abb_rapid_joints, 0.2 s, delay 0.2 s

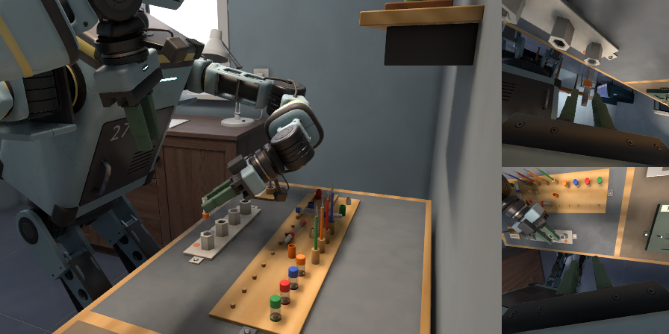R joints 120 73 -63 129 -64 99 -132, 357 -278 282, 0 25 -97, 24 -94 -24, 26. L joints 105 9 -95 81 137 -73 89, 349 -97 103, -74 -42 -53, 49 -87 0, 26. Torso joints 385. Base. Camera 742 -757 414, -39 87 -30, 92 40 -2
T_ROB_R: MoveAbsJ [119.6,72.5,-62.7,129.3,-64.0,98.7,-131.7], vmax, fine, tool0;
T_ROB_R: g_MoveTo 26.1;
T_ROB_L: MoveAbsJ [105.2,8.7,-95.4,81.3,137.2,-73.4,89.3], vmax, fine, tool0;
T_ROB_L: g_MoveTo 26.2;
Set_torso [384.9];
Set_base [0.0,0.0,0.0];

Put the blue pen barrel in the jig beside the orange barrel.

T_ROB_R: MoveAbsJ [119.5,72.6,-62.8,129.4,-64.0,98.7,-131.7], vmax, fine, tool0;
T_ROB_L: MoveAbsJ [105.8,8.8,-95.5,81.0,137.8,-73.8,89.0], vmax, fine, tool0;
